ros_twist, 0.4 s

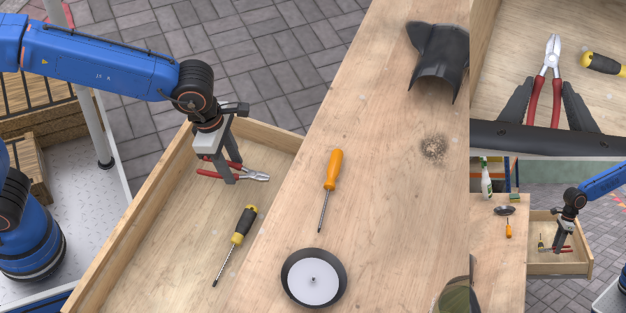R 530 507 63, 16 24 -96, 81 -59 -1, 49. Camera 1285 256 1191, -56 19 -80, 35 94 -2

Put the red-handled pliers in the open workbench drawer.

twist: {linear: {x: 0.001, y: 0.002, z: -0.032}, angular: {x: 0.00, y: 0.00, z: 0.00}}
gripper: {position: 0.040}
